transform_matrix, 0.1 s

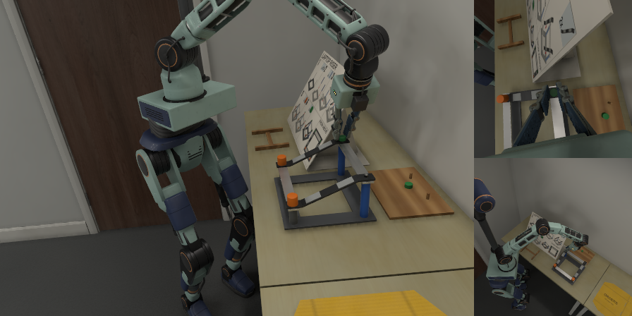R 529 172 143, -36 24 -90, 56 83 0, 18. Base. Camera 1055 -613 566, -70 55 -46, 66 75 -11
matrix: -0.751 0.555 -0.358 0.529 0.501 0.832 0.240 0.172 0.431 0.001 -0.902 0.143; gripper: 0.018
base: 0.000 0.000 0.000

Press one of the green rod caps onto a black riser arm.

matrix: -0.750 0.556 -0.359 0.530 0.502 0.831 0.238 0.172 0.431 -0.002 -0.903 0.129; gripper: 0.000
